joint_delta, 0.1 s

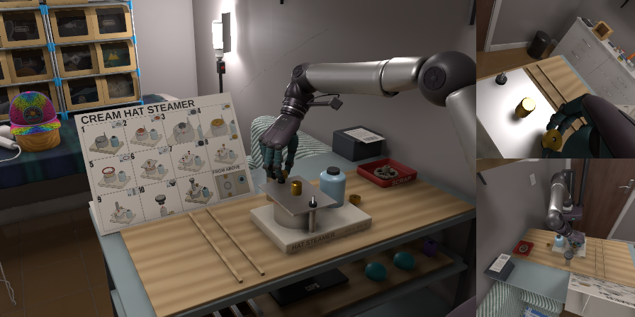R joints 7 45 16 55 25 88 -103, 608 113 129, -1 0 -100, -27 96 0, 21, tips 15 29 124, 25 64 125, 6 65 125, -10 40 62, -21 39 56. Torso joints 594. Base. Camera -161 690 586, 79 -47 -40, -52 -86 -2

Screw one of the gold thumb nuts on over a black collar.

R505382455689575252693485t501519494i498491497m500492497r500500497l501501498 B500500500
